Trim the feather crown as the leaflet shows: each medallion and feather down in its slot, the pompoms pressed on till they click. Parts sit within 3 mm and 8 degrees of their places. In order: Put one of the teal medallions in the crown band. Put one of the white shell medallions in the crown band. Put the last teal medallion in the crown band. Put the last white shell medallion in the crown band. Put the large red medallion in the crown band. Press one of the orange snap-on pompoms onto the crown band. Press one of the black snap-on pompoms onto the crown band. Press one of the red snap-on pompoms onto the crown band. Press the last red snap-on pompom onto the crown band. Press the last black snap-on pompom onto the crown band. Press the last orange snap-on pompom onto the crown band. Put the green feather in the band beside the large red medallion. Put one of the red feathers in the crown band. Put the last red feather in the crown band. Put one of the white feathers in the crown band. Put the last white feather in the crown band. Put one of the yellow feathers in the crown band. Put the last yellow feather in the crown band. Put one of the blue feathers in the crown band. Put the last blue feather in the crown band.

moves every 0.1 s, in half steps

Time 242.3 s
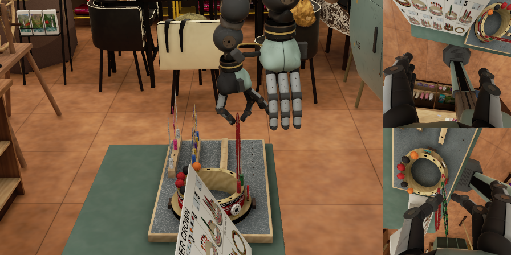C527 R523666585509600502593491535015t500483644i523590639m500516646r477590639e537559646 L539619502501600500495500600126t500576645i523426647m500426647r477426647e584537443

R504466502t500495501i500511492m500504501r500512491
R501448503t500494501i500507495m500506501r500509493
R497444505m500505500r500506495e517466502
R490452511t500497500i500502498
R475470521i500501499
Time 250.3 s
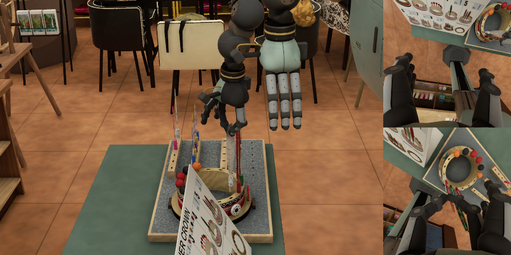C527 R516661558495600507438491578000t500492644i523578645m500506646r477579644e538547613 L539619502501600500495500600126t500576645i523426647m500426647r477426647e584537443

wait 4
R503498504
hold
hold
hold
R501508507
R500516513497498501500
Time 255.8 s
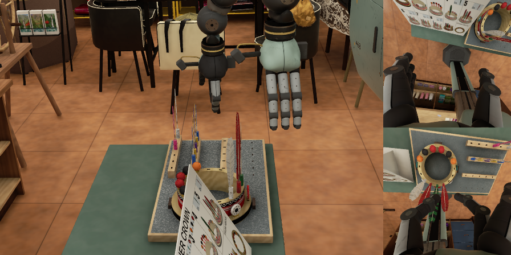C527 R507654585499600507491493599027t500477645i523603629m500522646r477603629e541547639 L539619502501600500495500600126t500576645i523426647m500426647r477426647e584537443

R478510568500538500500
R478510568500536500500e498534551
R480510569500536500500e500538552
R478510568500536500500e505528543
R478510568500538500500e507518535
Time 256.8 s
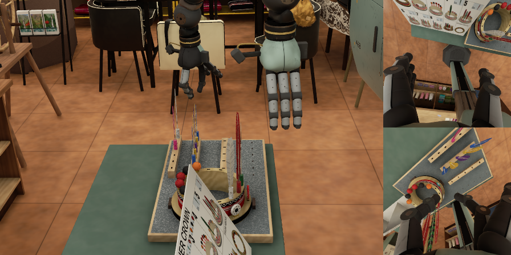C527 R494660622504600505558494581027t500477645i523603629m500522646r477603629e545559662 L539619503501600500495500600126t500576645i523426647m500426647r477426647e584536443

R478508568499536502500
R479510566501538503500
R479510566502538501500
R479508566500536500500
R479508566500536500500
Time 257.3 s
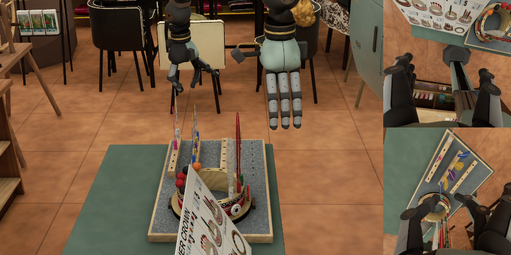C527 R487663642505600503584494553027t500477645i523603629m500522646r477603629e547564668 L539619503501600500495500600126t500576645i523426647m500426647r477426647e584536443

R479510566500536500500e498514504
R477510565499538502500
R478508563501536503500
R480510564502536501500
R479510566500538500500
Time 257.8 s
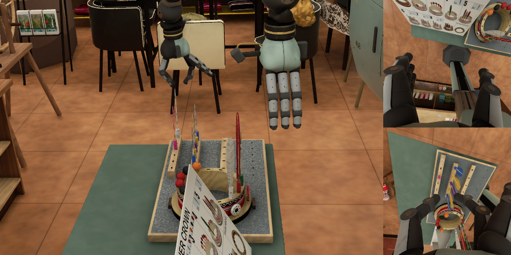C527 R481666658505600501597494525027t500477645i523603629m500522646r477603629e546569670 L539619503501600500495500600126t500576645i523426647m500426647r477426647e584537443

R479510561499536502500
R482514556501532503500
R488516541502526501500
R492518523502518501500
R498512508502510501500
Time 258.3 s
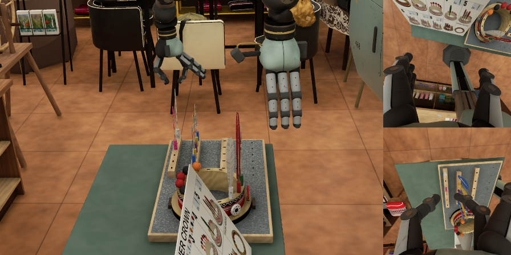C527 R476670673505600500600495495027t500477645i523603629m500522646r477603629e543575669 L539619503501600500495500600126t500576645i523426647m500426647r477426647e584537443

hold
hold
R504498500
hold
hold
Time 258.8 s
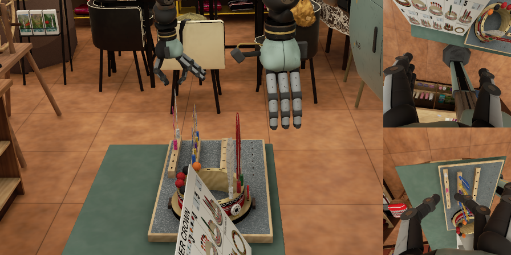C527 R476672674505600500600495492027t500477645i523603629m500522646r477603629e543575669 L539619503501600500495500600126t500576645i523426647m500426647r477426647e584537443

R504498497
R505498496
hold
hold
R506516497m500499500
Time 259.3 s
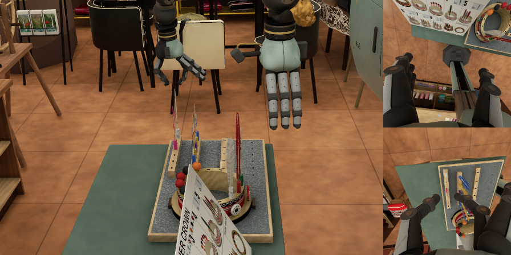C527 R476672673505600500600495492027t500477645i523603629m500522646r477603629e544575669 L539619503501600500495500600126t500576645i523426647m500426647r477426647e584537443

R506536497t500504500m500496500
R505546498m500495500e493536501
R504542497t500504500m500495500
R504528500t500504500m500495500
R503514499t500504500m500495500
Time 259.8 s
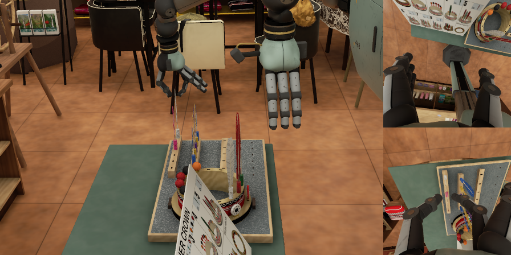C527 R476683673505600500600495492016t500482645i523603629m500515646r477603629e543582670 L539619503501600500495500600126t500576645i523426647m500426647r477426647e584536443

Rt500504500m500495500
Rt500504500m500495500
R504498497t500504500m500495500
Rt500504500m500495500
Rt500504500m500495500
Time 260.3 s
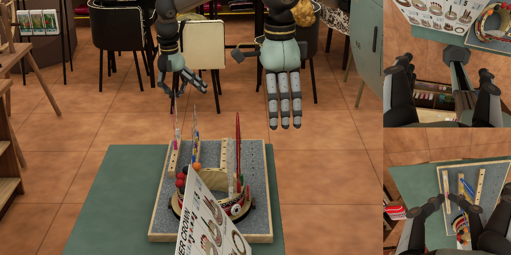C527 R476683673505600500600495492005t500486644i523603629m500509647r477603629e543582670 L539619503501600500495500600126t500576645i523426647m500426647r477426647e584536443

Rt500504500m500495500
Rt500504500
R503494499t500503499m500494497
R503480499t500512494i500495504m500480488r500497502
R504462497t500520488i500494505m500468478r500494505
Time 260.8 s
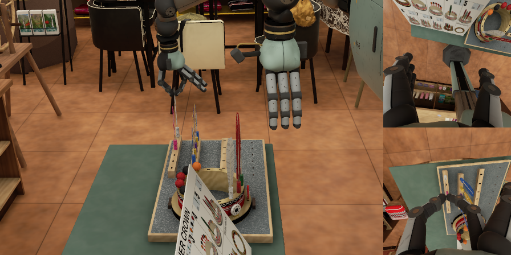C527 R476682673505600500600495492000t500490645i523602630m500505646r477602630e543582670 L539619503501600500495500600126t500576645i523426647m500426647r477426647e584536443

R505446496t500523486i500494505m500465475r500494505
R510442494i500494505r500494505
R518450482i500494505r500494505
R526464471t500521488i500493505r500493505
R529478457i500493504r500493505
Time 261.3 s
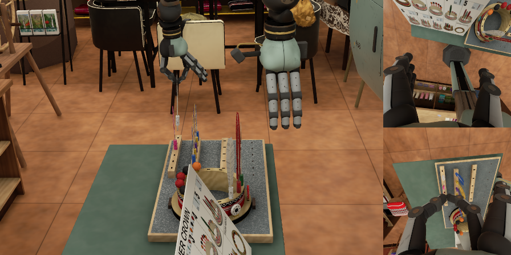C527 R479669669504600500600496492000t500491643i523592637m500505646r477593637e547574673 L539619503501600500495500600126t500576645i523426647m500426647r477426647e584536443

R532486442i500493504r500496503
R523486422498498499500i500493504r500496502
R512482407499494497500i500493504r500499501
R502478397501482498500i500493504e470480457
R497478393501472498500r500498501e465476446
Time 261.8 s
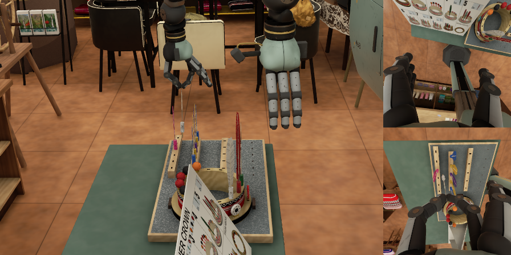C527 R483664645505600501600495502000t500491643i523581644m500505646r477588641e546571671 L539619503501600500495500600126t500576645i523426647m500426647r477426647e584536443

R497476393499470497500r500499500
R501478399499470497500
R507480409498472499500r500498501e474476446
R515482420498474499500r500495502e481470450
R524484429500476500500e487474460
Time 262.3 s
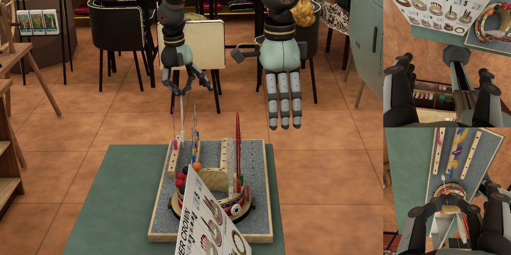C527 R484659622506600502596493526000t500491643i523579645m500505646r477584642e540564657 L539619503501600500495500600126t500576645i523426647m500426647r477426647e584536443

R529488436501478498500r500496502
R536490440501478498500r500496502
R545492444498478499500
R558494449498478499500
R567496454501476498500
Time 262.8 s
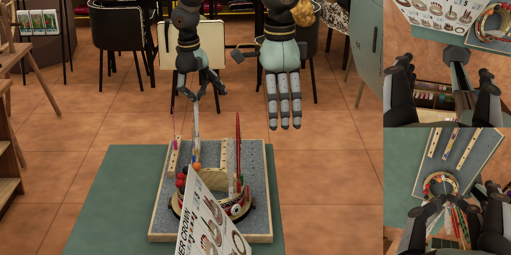C527 R497657604507600504588492547000t500491643i523579645m500505646r477578645e539560653 L539619503501600500495500600126t500576645i523426647m500426647r477426647e584536443

R580498456501472498500
R588498456501470498500
R582502459501474498500e500490491
R569506466501478498500e498492487
R547514479499484497500
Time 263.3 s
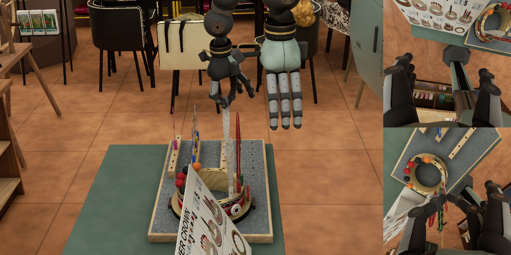C527 R517658593506600506574491567000t500491643i523579645m500505646r477578645e539558651 L539619502501600500495500600126t500576645i523426647m500426647r477426647e584537443

R525522491499490497500
R510518498
R503506499500498500500
hold
hold
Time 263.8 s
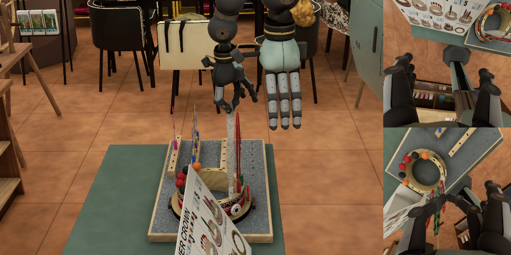C527 R519661592507600507571490570000t500491643i523579645m500505646r477578645e538559650 L539619503501600500495500600126t500576645i523426647m500426647r477426647e584537443

R500506500
R497514501501500498500
R497516501
R500514500
R502512501
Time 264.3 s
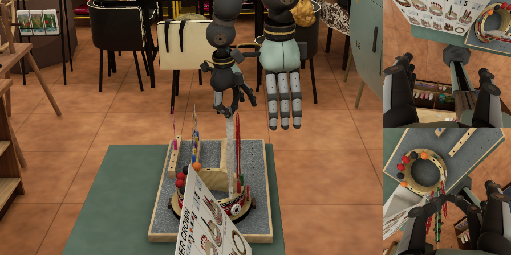C527 R518665592508599507571489570000t500491643i523579645m500505646r477578645e537561649 L539619502501600500495500600126t500576645i523426647m500426647r477426647e584537443

R504510502
R504508502
R502508501
R502510501
R502508501
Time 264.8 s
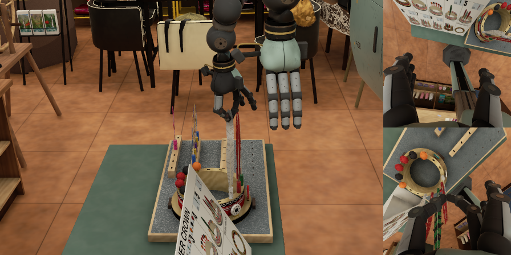C527 R518668592508599507571489570000t500491643i523579645m500505646r477578645e536563649 L539619502501600500495500600126t500576645i523426647m500426647r477426647e584537443

R502504501
hold
hold
hold
R502506501
R502514501
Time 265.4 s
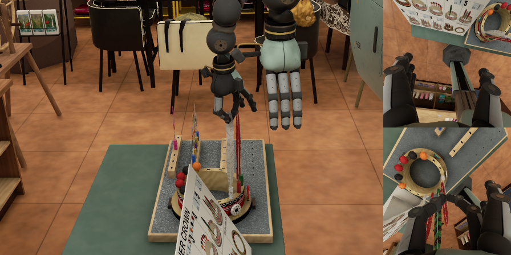C527 R518669592508599507571490569000t500491643i523579645m500505646r477578645e536564649 L539619502501600500495500600126t500576645i523426647m500426647r477426647e584537443

R502516501
R502514501
R502510501
R502506501
hold
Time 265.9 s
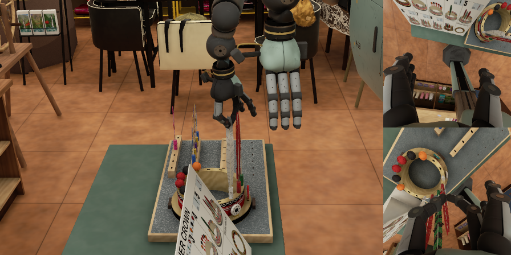C527 R518672592508599507571489569000t500491643i523579645m500505646r477578645e535566648 L539619502501600500495500600126t500576645i523426647m500426647r477426647e584537443

R504500500
hold
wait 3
R502498501t500511495m500481490
R502496501t500499500m500499500
R502496501m500501500
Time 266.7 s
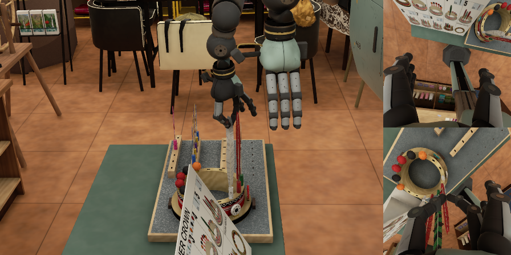C527 R518672592508599507571489569000t500490644i523579645m500505646r477578645e535566648 L539619502501600500495500600126t500576645i523426647m500426647r477426647e584537443

R502496501
Rt500500499m500500499
Rt500499499m500500499
Rt500495500i500502499m500504500r500502499
Rt500492501i500512493m500509500r500513493
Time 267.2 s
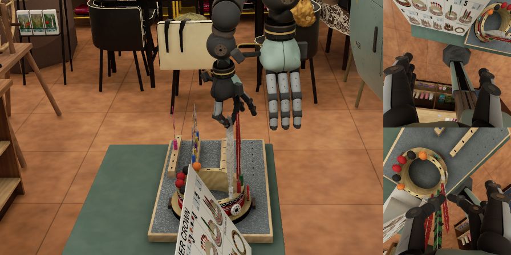C527 R518672592508599507571489569005t500487644i523580644m500509646r477579645e535566648 L539619502501600500495500600126t500576645i523426647m500426647r477426647e584537443

Ri500517489r500516491
Rt500496501i500517489r500518488
Rt500499501i500512491m500502501r500512491
R503498504i500507494r500508493
Rt500501500i500503497r500505496
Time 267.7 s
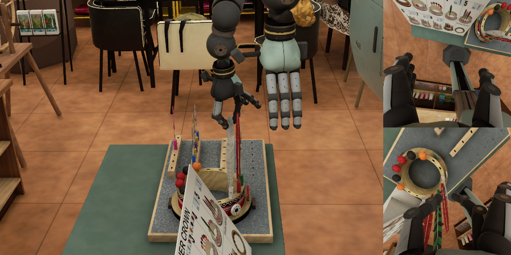C527 R518672592508599507571489569017t500482645i523598633m500516647r477600631e535566649 L539619502501600500495500600126t500576645i523426647m500426647r477426647e584537443

Ri500502498
Ri500505496
hold
Ri500504496
Ri500503497
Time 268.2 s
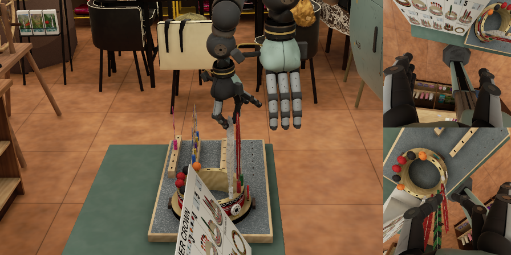C527 R518672592508599507571489569016t500482645i523600632m500516647r477602629e535566649 L539619502501600500495500600126t500576645i523426647m500426647r477426647e584537443

R502484501t500496500i500503497m500504500
R502462501t500494500m500506500
R501446503500502500500e515466506
R501444507500508500500e517466507
R493458517500514500500i500504496
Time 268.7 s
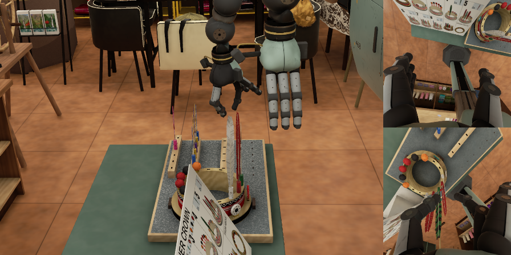C527 R517661593508599507574490567027t500477645i523600631m500522647r477602629e538560650 L539619502501600500495500600126t500576645i523426647m500426647r477426647e584537443

R483474532499520502500
R472494549499526502500
R465510563497530501500
R461522570499534502500
R458526571499536502500
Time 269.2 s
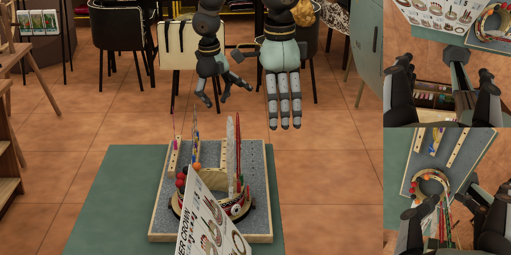C527 R509662606508600504588491547028t500476645i523600631m500522647r477602629e542562661 L539619503501600500495500600126t500576645i523426647m500426647r477426647e584537443

R460528567499536502500
R462530568500536504500
R462530568500534504500e509520523
R462532568501536503500
R462530564501534503500
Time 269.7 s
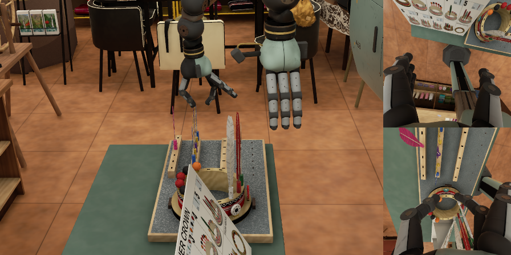C527 R497671627507600500599493511028t500476645i523600631m500522647r477602629e545569669 L539619503501600500495500600126t500576645i523426647m500426647r477426647e584537443

R464530560501532503500
R474528545501526503500
R485528528501520503500
R494520512501514503500
R500506504
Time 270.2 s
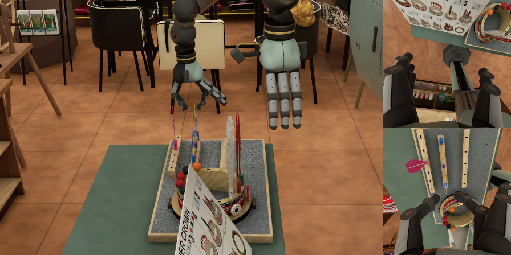C527 R491678636505600500600495492028t500476645i523600631m500522647r477602629e545575671 L539619503501600500495500600126t500576645i523426647m500426647r477426647e584537443

hold
R503498499
hold
hold
hold
R502498496
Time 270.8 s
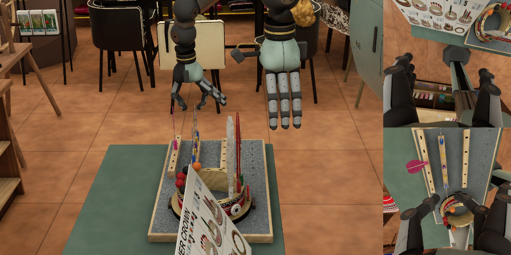C527 R491678636505600500600495492028t500476645i523600631m500522647r477602629e545575671 L539619503501600500495500600126t500576645i523426647m500426647r477426647e584537443

hold
hold
R503500499i500502498m500499500
R503516499t500504500m500495500
R501532498t500505500m500494500
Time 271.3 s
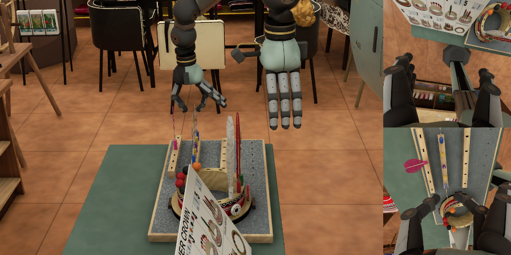C527 R491681636505600500600495492024t500478645i523599632m500519647r477602629e545576671 L539619503501600500495500600126t500576645i523426647m500426647r477426647e584537443

R501540498i500503497m500494500
R501540498t500505500m500494500
R501528498t500505500m500494500e491528495
R503514499t500505500m500494499e497520501
Rt500505500m500494499e499512502
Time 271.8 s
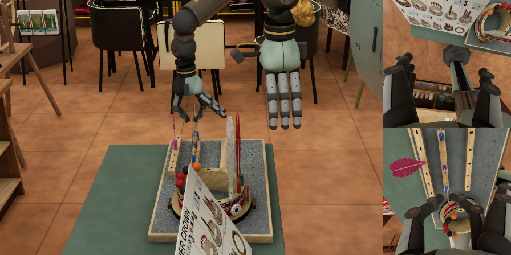C527 R491689635505600500600495492008t500485645i523599633m500511647r477602629e543582670 L539619503501600500495500600126t500576645i523426647m500426647r477426647e584537443

Rt500505500m500494500
Rt500505500
Rt500505500m500496500
Rt500502500m500499500
Rt500508496i500502498m500485492r500498501
R502496501t500517491i500499500m500472483r500496504
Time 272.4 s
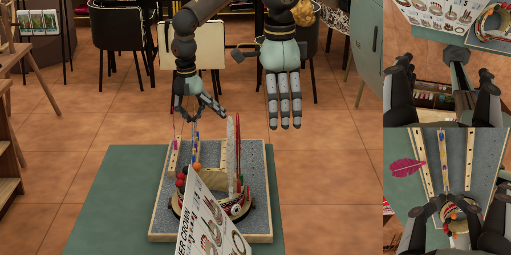C527 R491689635505600500600495492000t500490645i523598633m500505646r477601631e543582671 L539619503501600500495500600126t500576645i523426647m500426647r477426647e584536443

R502480501t500523486i500496503m500464474r500494505
R503458499i500495504m500465475r500494505
R503442499t500523487i500496503r500494505
R503432499r500493505
R508418497i500498501r500493505
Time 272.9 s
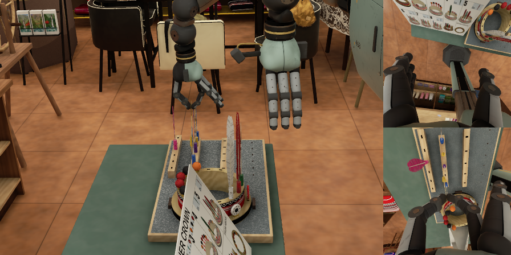C527 R491675635505600500600495492000t500491644i523590639m500505646r477592638e545577672 L539619503501600500495500600126t500576645i523426647m500426647r477426647e584536443

R513410498e515454501
R522426498i500498501r500495503e517454502
R531448493i500496502e520460506
R539474486500498500500i500495503r500497502e513476505
R539490477501496498500i500495503r500497502
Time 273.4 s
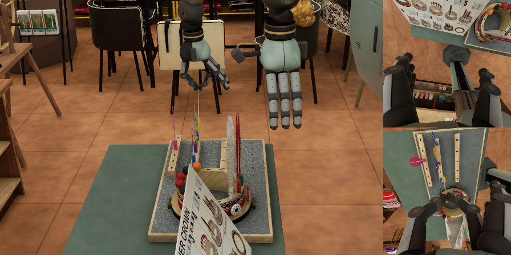C527 R498661633504600500600495493000t500491644i523585642m500505646r477586642e551566675 L539619503501600500495500600126t500576645i523426647m500426647r477426647e584536443

R532498469501486498500
R521500459500474500500i500497501r500499500
R512500447498466499500
R507498443499462497500
R504498441501462498500i500497501r500497501
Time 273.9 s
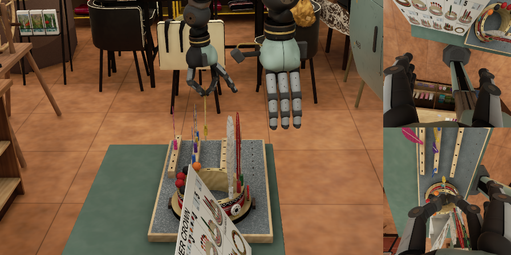C527 R502661621506600501598494521000t500491644i523581644m500505646r477584642e548565670 L539619503501600500495500600126t500576645i523426647m500426647r477426647e584536443

R501498442500462500500
R501498442500462500500i500497501r500496502
R500498444500462500500r500496502e473486448
R500498444498464499500
R501498442498462499500
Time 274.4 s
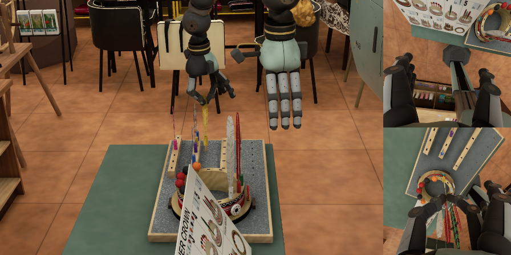C527 R501661605506600503584494554000t500491644i523578645m500505646r477578645e541562658 L539619503501600500495500600126t500576645i523426647m500426647r477426647e584537443

R500500444500462500500
R500500444500462500500
R500498444500464500500
R500498444500462500500
R500498444500462500500
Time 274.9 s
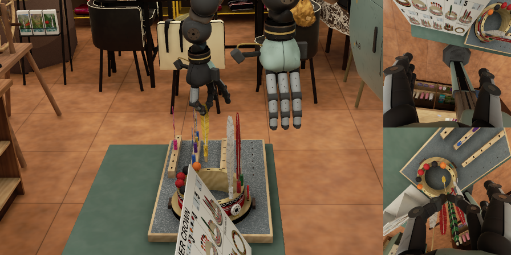C527 R501661589504600506559493580000t500491644i523578645m500505646r477578645e535560644 L539619502501600500495500600126t500576645i523426647m500426647r477426647e584537443

R500498444500464500500
R500498444500462500500
R500498444500462500500
R503498443500462500500e493490435
R505500444502462501500
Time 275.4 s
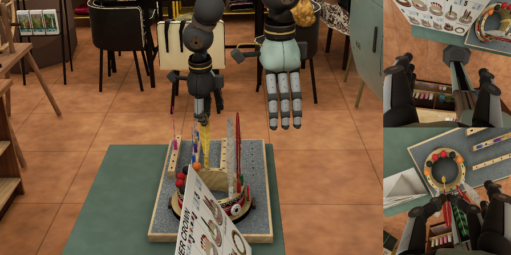C527 R500661575503600507531492595000t500491644i523578645m500505646r477578645e533558628 L539619502501600500495500600126t500576645i523426647m500426647r477426647e584536443

R506500445502462501500
R511502445500464500500
R517502450500464500500
R524506454500462500500e498508461
R528510458500464500500e497512467
